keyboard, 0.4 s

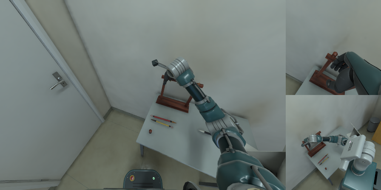R 148 414 483, -12 98 13, 37 -8 93, 34, tips 15 22 124, 21 71 126, 4 72 125, -12 72 121, -28 74 109. Base. Camera 745, 0 76 65, 100 0 0

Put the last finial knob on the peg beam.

> a25 f65 s64
